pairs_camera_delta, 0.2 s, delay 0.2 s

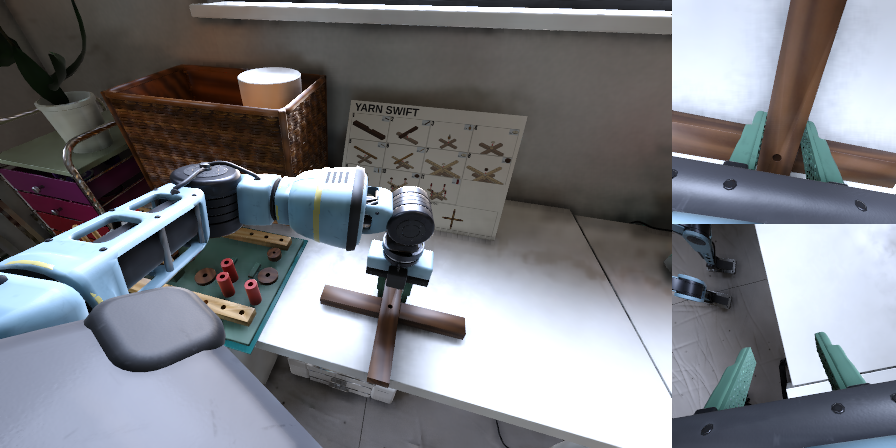R 426 190 308, -33 63 70, 29 -64 72, 62. L 115 143 577, 1 75 66, 96 18 -22, 36. Base. Head 39 41. Camera 510, 0 -75 -66

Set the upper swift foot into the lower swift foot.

L: position x=+0 y=+3 z=+3 rotation rx=-0.1 ry=+0.0 rz=+0.0 grip=-35 | base forward=+0 left=+0 turn_left=+0.0
